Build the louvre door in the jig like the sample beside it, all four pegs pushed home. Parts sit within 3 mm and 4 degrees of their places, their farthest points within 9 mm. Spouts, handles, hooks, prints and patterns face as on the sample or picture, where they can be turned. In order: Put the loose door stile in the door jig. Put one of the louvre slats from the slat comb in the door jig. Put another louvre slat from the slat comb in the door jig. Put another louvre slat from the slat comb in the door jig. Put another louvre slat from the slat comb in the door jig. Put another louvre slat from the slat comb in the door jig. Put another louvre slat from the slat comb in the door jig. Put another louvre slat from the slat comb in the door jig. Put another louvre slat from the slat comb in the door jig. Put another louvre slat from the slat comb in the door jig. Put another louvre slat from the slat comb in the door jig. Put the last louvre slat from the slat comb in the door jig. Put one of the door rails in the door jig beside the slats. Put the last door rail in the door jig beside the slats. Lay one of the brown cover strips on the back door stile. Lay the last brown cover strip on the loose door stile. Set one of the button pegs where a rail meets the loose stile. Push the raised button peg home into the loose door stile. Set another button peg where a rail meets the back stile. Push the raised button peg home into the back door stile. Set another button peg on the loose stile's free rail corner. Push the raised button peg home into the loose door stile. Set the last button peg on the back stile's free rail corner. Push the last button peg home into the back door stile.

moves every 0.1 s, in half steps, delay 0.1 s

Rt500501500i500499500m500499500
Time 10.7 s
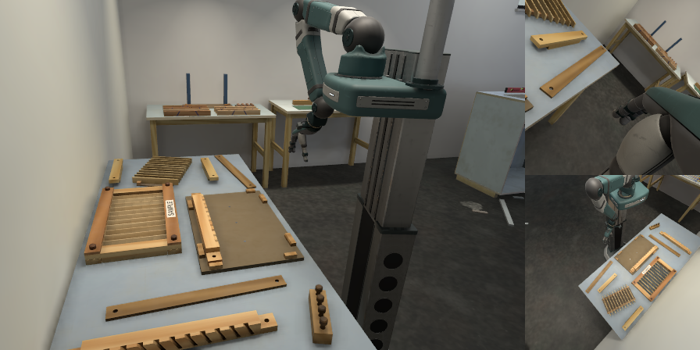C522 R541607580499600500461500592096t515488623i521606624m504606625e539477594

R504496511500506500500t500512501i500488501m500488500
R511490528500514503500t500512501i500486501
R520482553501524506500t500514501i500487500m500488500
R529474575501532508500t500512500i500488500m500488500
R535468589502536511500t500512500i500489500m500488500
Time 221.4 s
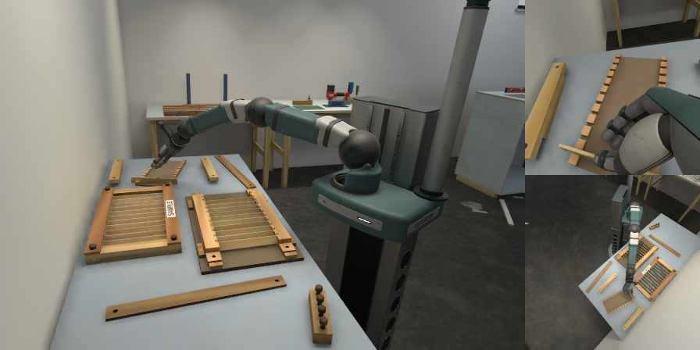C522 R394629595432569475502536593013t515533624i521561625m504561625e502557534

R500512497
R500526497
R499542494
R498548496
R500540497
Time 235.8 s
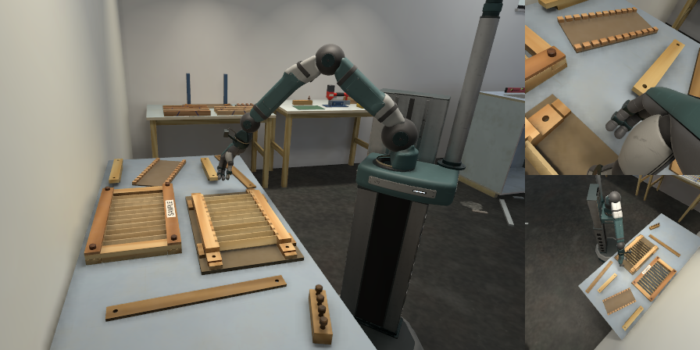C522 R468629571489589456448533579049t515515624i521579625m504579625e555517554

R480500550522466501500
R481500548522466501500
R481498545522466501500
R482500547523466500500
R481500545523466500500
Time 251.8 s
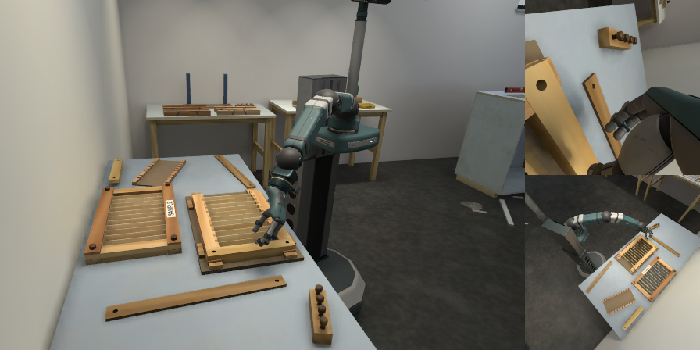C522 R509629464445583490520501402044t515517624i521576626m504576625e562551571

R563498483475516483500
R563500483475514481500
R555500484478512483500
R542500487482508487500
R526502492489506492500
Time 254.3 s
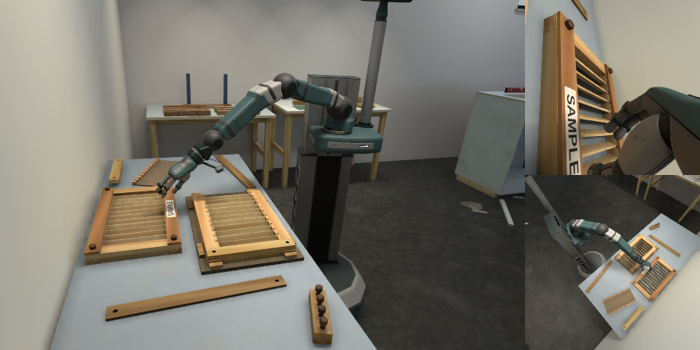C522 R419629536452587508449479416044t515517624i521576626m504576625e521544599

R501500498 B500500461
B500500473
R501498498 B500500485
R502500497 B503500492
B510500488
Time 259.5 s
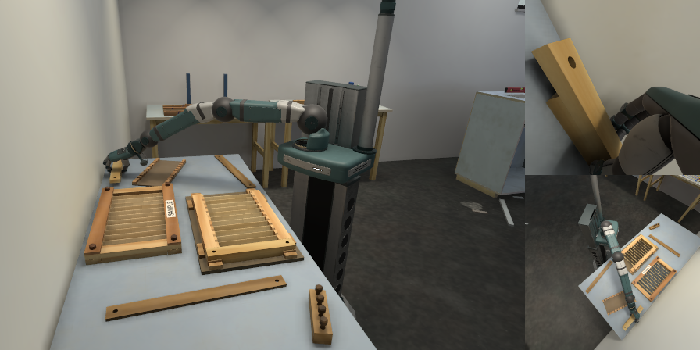C522 R345646615470587539406480472034t515522624i521569626m504572625e467568592

R500442500
R502426494
R512426471500496500500
R526440447500494500500
R536462422500490500500
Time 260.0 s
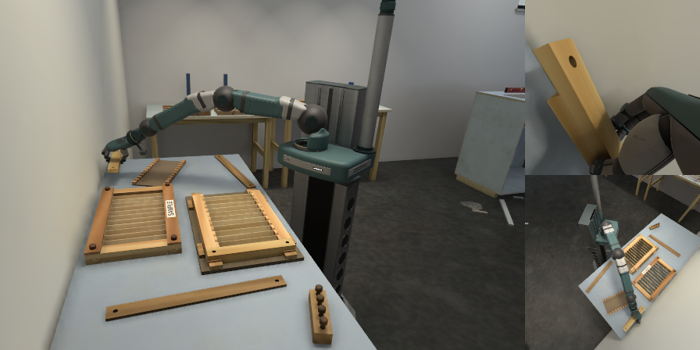C522 R346631612469587538407479471033t515522624i521569626m504571625e469551590

R543484407500488497500
R545498398500486497500
R546500397501486498500
R546500397500484500500
R545500398501484498500
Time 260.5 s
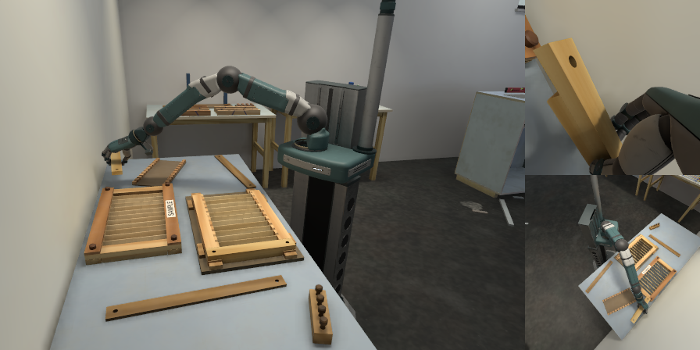C522 R357628587465587535411480460033t515522624i521569626m504571625e474535580

R545500398500484497500
R545500398500484497500
R547500398498484499500
R546498397500484500500
R546498397501484498500
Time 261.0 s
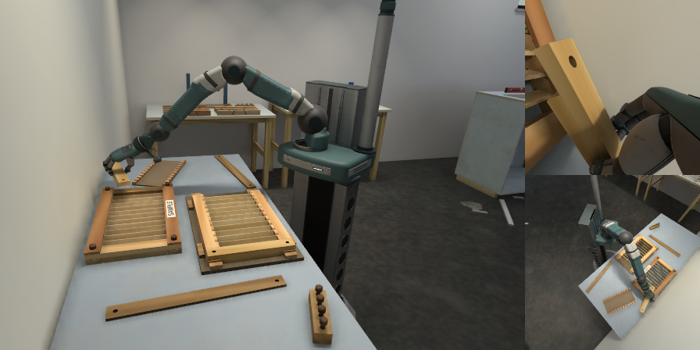C522 R369628562461587529417480448033t515522624i521569626m504571625e478527570

R546500397501482498500
R546500397501482498500
R547500398498482499500
R546498397498482499500
R545500398501482498500
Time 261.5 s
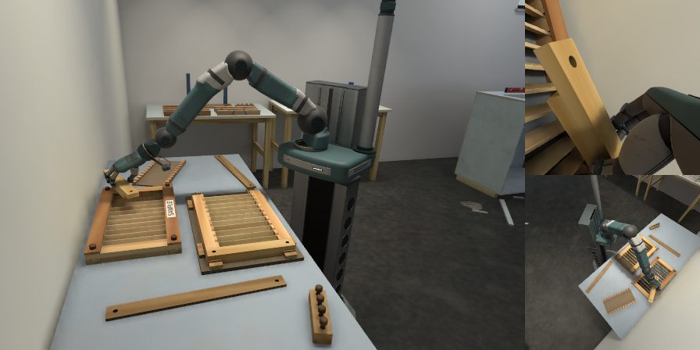C522 R381628536457587524426481436033t515522624i521569626m504571625e483523559

R543500404501482498500
R540500415500484500500
R528498436500488500500
R519498459
R509498479498498499500
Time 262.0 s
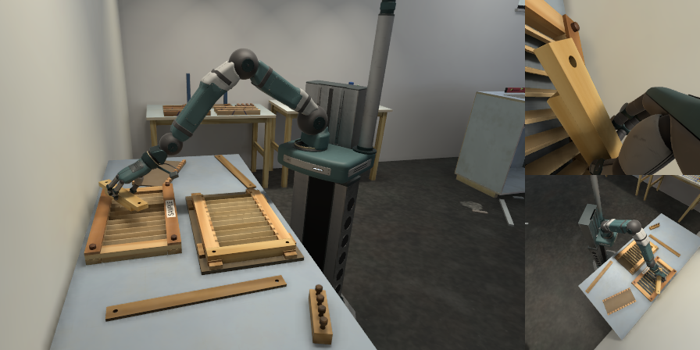C522 R390628515455587518435482426033t515522624i521569626m504571625e486522552

hold
hold
hold
hold
B498500497
B496500492
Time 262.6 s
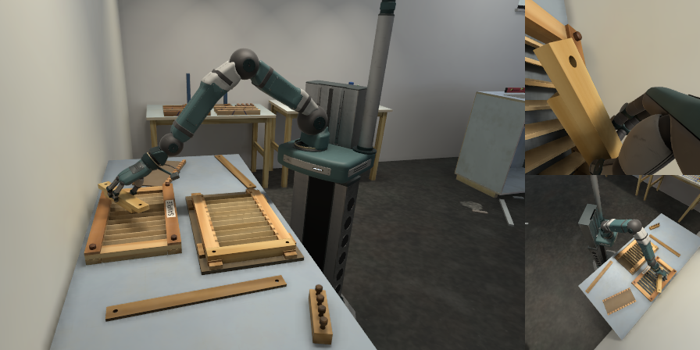C522 R390628514455588518435482426033t515522624i521569626m504571625e486522551

B493500484
B490500475
R500500503 B486500468
B483501460
B481501453
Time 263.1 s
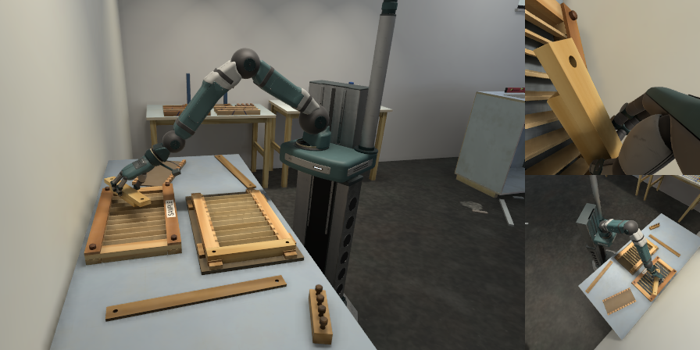C522 R389628534457588522429482432033t515522624i521569626m504571625e488522561

R499498502 B479501446
B476502441
B472502435
Rt501528492 B470503429
R502498501 B468503424
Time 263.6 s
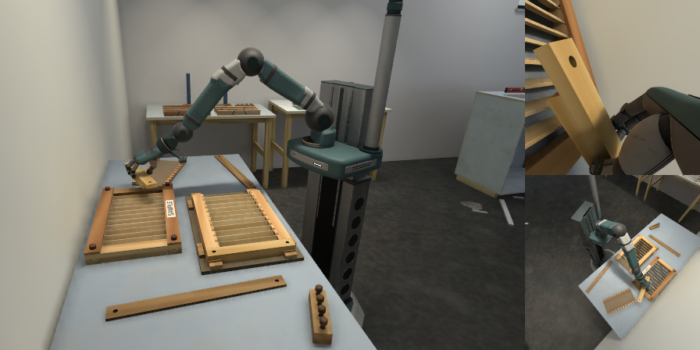C522 R390628572461588529418482445033t515522624i521569626m504571625e493522584

B466504419
B464504418
B463504415
R502498501 B461505414
B460505412
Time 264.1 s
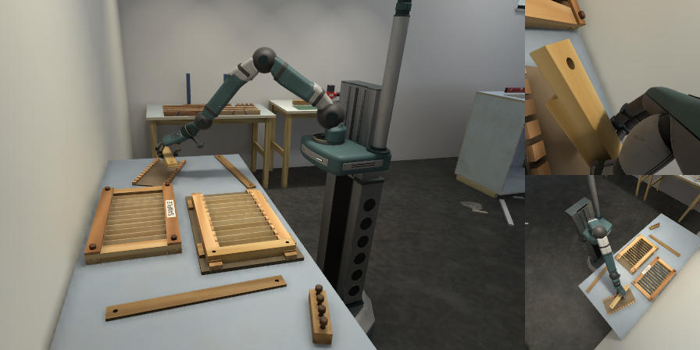C522 R409628640472588539405482473033t514522624i521568626m504571625e508522615

B459505411
Rt503529491i499481494 B458505412
B457505411
B457505411
B457505411
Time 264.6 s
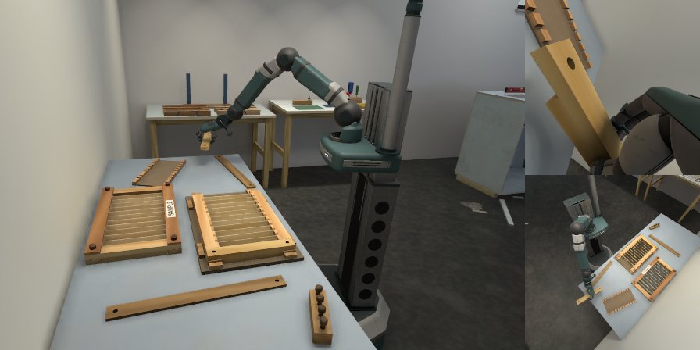C522 R445628694485588546402482502033t514522624i521569626m504571625e535522645

B458505413
B458505414
B459505415
B459505416
B460505418
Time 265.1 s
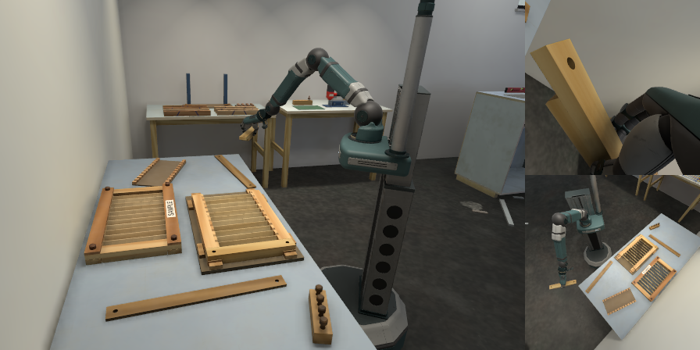C522 R507628743502588548408482536033t514522624i521569626m504571625e571522664

B461504421
B463504425
R498500499 B464504428
B466504431
Rt504529491 B468503437
